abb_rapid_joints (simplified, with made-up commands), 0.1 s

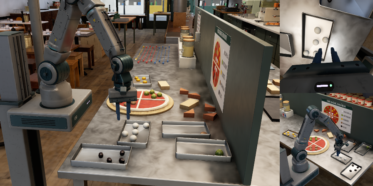R joints 14 19 -12 126 8 35 41, 415 -163 86, 1 0 -100, -95 -30 -1, 29. Torso joints 556. Base. Camera 607 -1195 564, -11 94 -34, 99 12 0
MoveAbsJ [14.1,19.1,-12.3,126.3,7.6,35.0,40.8], v10, fine, tool0;
g_MoveTo 29.0;
Set_torso [556.4];
Set_base [0.0,0.0,0.0];

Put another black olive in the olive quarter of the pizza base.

MoveAbsJ [20.3,22.6,-12.7,120.6,8.5,37.2,33.4], v300, fine, tool0;
Set_base [-0.1,0.0,0.0];
